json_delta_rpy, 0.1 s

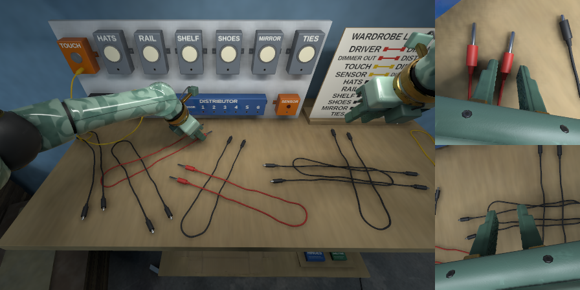R 509 -312 206, 51 1 -86, 0 -100 -1, 26. L 652 63 25, 32 -38 -87, -77 -63 -1, 26. Base. Head 0 45. Camera 158 0 470, 71 0 -71, 0 -100 0

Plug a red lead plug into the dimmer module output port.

{"left": {"position": {"x": 0.7, "y": -0.6, "z": -1.9}, "rotation": {"roll": -0.1, "pitch": 0.1, "yaw": 0.0}}}
